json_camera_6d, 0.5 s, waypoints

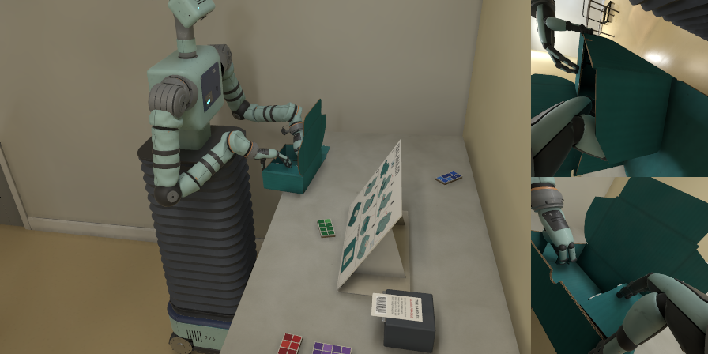R 40 -34 1773, 35 69 63, 94 -27 -22, 81, tips 13 -10 103, 17 79 107, 4 90 105. L 169 -70 1936, 54 79 28, 27 -48 83, 0, tips 10 -35 103, 20 -44 104, 4 -45 104. Base. Camera 922, -7 -87 -49
{"right": {"position": [0.040, -0.034, 1.773], "rotation": [-0.014, -0.667, 0.745, 0.937, -0.268, -0.222], "gripper": 0.081, "thumb": [0.013, -0.010, 0.103], "index": [0.017, 0.079, 0.107], "middle": [0.004, 0.090, 0.105]}, "left": {"position": [0.169, -0.070, 1.936], "rotation": [-0.795, 0.378, 0.475, 0.268, -0.483, 0.834], "gripper": 0.000, "thumb": [0.010, -0.035, 0.103], "index": [0.020, -0.044, 0.104], "middle": [0.004, -0.045, 0.104]}, "base": [0.000, 0.000, 0.000]}

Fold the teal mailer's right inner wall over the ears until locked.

{"right": {"position": [0.043, -0.025, 1.779], "rotation": [0.049, -0.562, 0.826, 0.985, -0.108, -0.133], "gripper": 0.080, "thumb": [0.012, -0.005, 0.104], "index": [0.018, 0.088, 0.104], "middle": [0.003, 0.089, 0.106]}, "left": {"position": [0.170, -0.064, 1.941], "rotation": [-0.798, 0.369, 0.477, 0.270, -0.488, 0.830], "gripper": 0.000, "thumb": [0.016, -0.057, 0.092], "index": [0.016, -0.030, 0.097], "middle": [0.004, -0.039, 0.101]}, "base": [0.000, 0.000, 0.000]}
